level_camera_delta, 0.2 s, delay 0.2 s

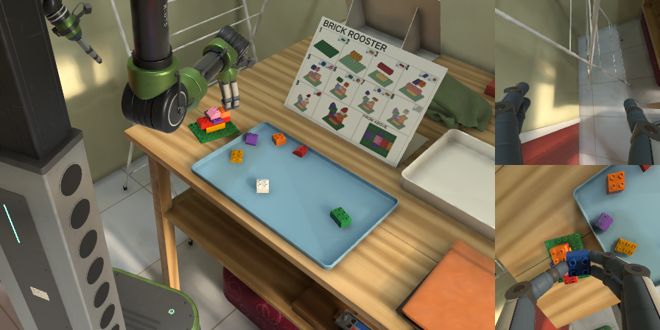R -28 828 1213, 8 99 7, 34 4 -94, 25, tips 0 -19 144, 12 23 146, -12 23 147. L -465 758 1408, 15 74 65, 57 47 -67, 126, tips 0 75 145, 12 -74 147, -12 -74 147. Base. Camera 951, 2 66 75, 100 -4 0

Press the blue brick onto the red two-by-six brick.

R428536509485482505485t500525488i500476491m500477491 L500500500500500500500 B500500500
